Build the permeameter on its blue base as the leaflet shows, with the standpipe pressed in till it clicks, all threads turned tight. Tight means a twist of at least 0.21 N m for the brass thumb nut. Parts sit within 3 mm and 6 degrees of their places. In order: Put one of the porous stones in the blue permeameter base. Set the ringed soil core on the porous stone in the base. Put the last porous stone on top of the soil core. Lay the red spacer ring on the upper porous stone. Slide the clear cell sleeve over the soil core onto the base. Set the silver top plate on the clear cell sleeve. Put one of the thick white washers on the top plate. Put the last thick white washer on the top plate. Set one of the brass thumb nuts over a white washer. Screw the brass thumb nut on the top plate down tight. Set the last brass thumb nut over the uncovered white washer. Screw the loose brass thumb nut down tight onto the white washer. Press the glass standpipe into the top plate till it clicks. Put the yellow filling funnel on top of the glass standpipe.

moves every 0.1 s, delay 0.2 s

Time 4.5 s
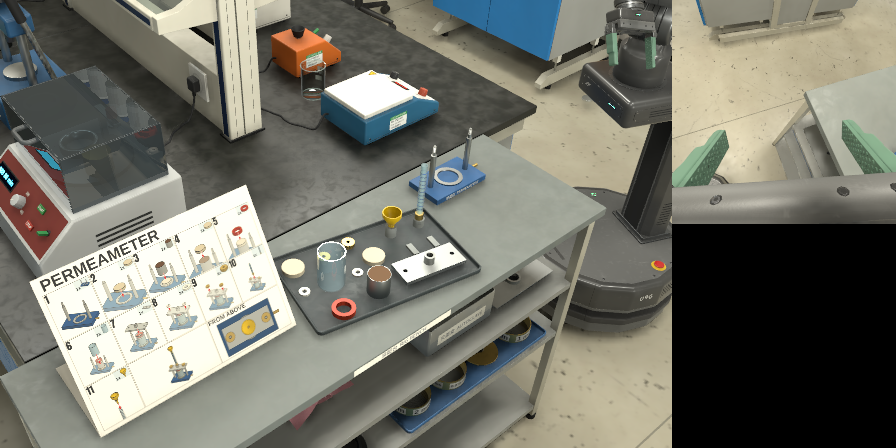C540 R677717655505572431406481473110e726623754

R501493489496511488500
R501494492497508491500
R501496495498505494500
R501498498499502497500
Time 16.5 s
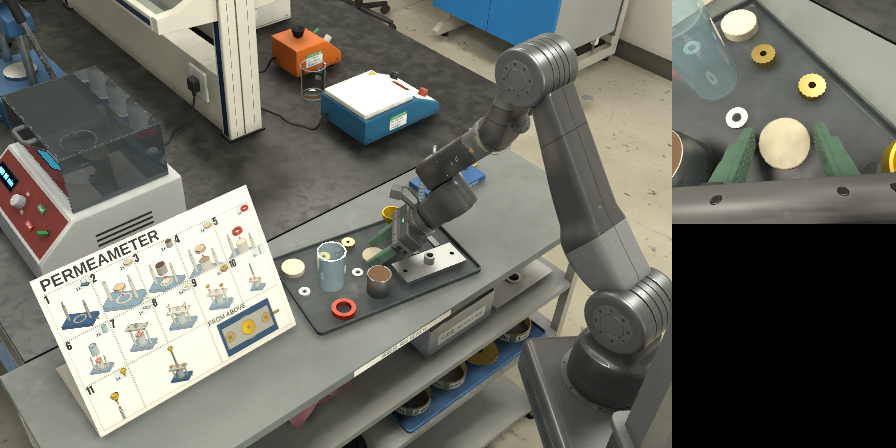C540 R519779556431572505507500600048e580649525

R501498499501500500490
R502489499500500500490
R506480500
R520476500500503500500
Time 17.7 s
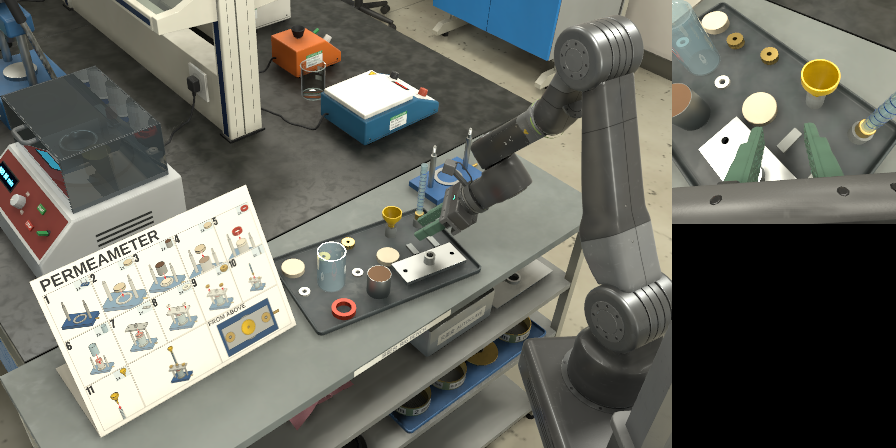C540 R546765562432572516523500597038e601637518

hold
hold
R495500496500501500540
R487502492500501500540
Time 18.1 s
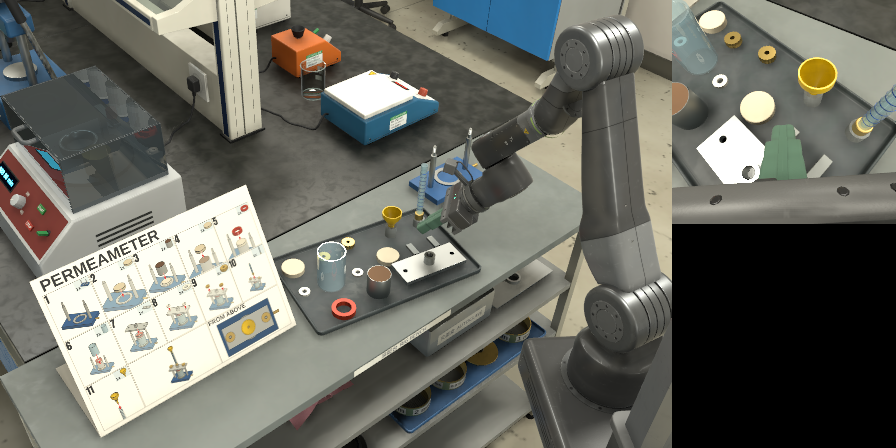C540 R546766562432572516523500597000e600637518

R479504487500502500540
R475504485500503499540
R479503486500503499540
R485502490500502500540
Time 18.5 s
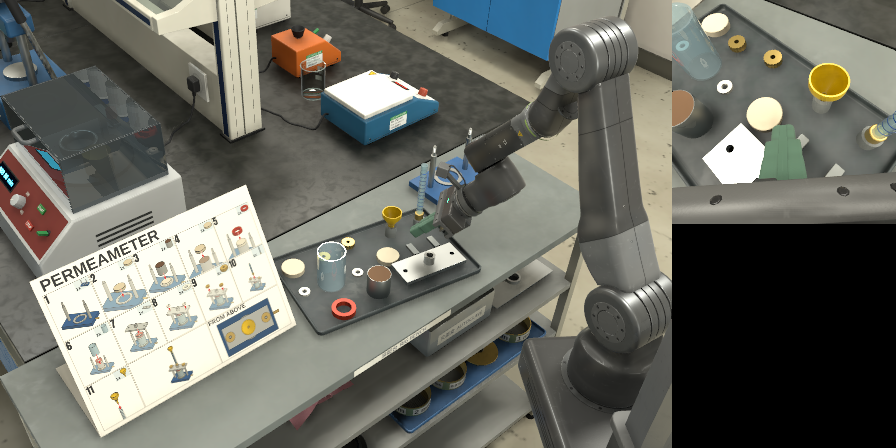C540 R539767558433572518526500597008e595637516

R493501495500501501530
hold
hold
R497507501
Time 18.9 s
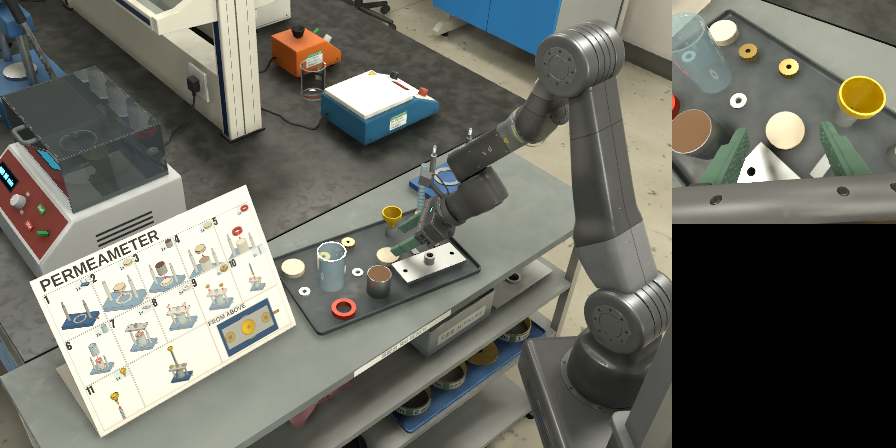C540 R533768555434572519528500596070e593638515

R493515502
R490520503500499499500
R489521503
R491518502
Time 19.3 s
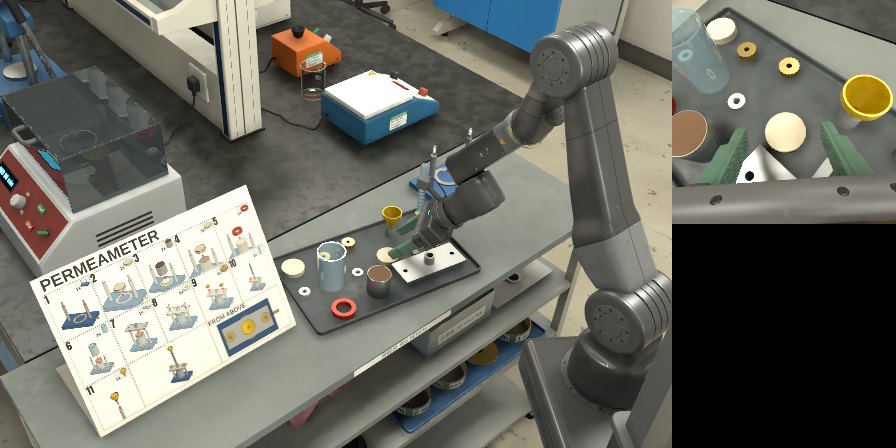C540 R531772556434572519528500596070e589642520

R494512501
R498505500
hold
hold
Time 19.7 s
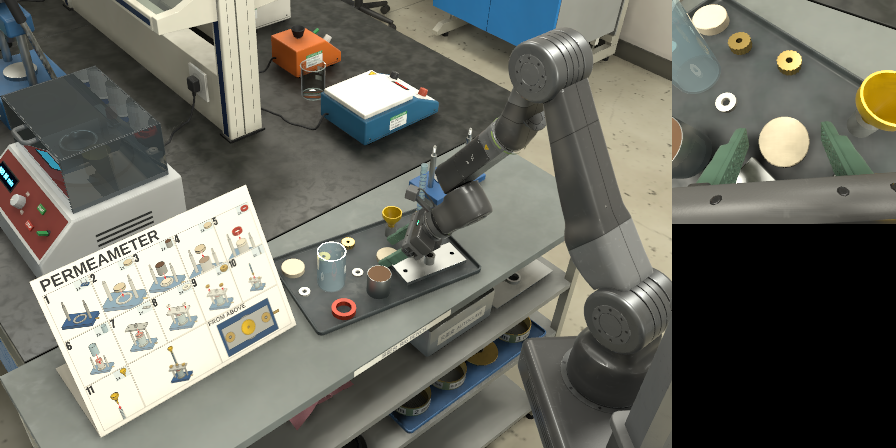C540 R527779557434573519527500596070e585646524

R501499499500500501460
R501499499500500500460
R501499499500500500460
hold
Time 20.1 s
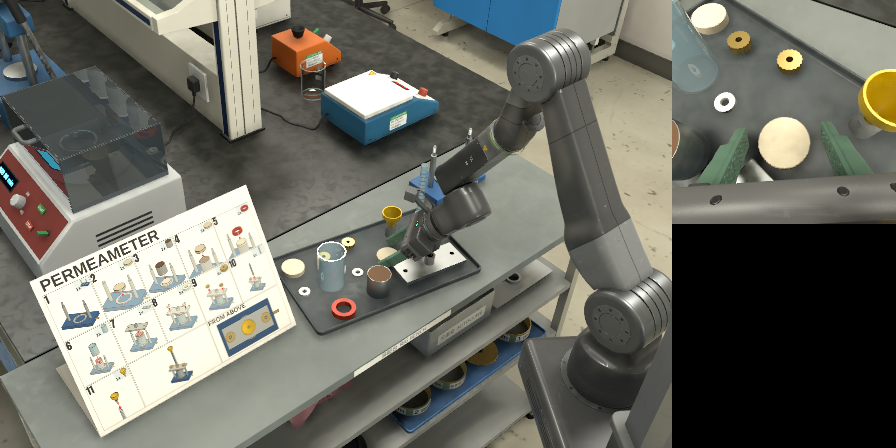C540 R527780557434573519527500596070e585646525

R501499500500500500460
R501500500500500500490
R501498499500500500490
R501489499500500500490
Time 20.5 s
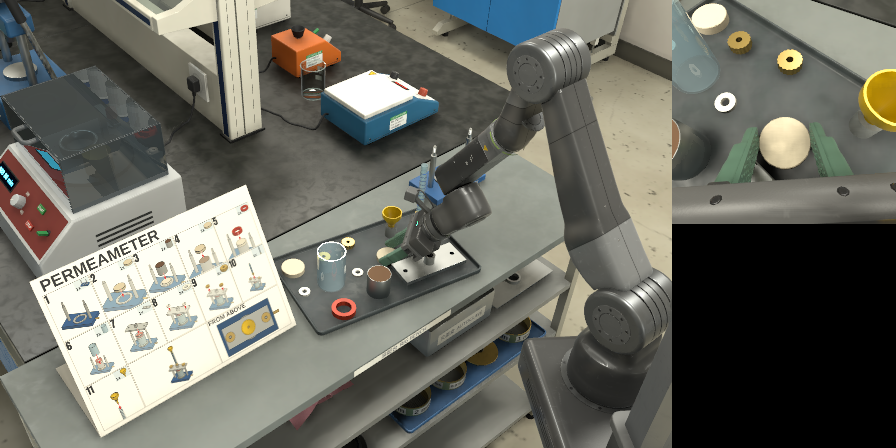C540 R527779557434573519527500596048e585646525

R503480501
R517479509501502500500
R532483519501505500500
R542487526500506500500
